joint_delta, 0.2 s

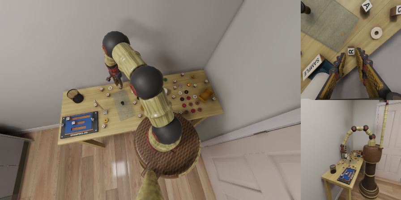R joints 18 41 41 67 0 31 65, 631 -189 75, -1 0 -100, 99 12 -1, 29. Torso joints 545. Camera 21 139 1068, 26 -34 -90, -79 -62 0

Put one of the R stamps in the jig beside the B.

R500499503502499494500500
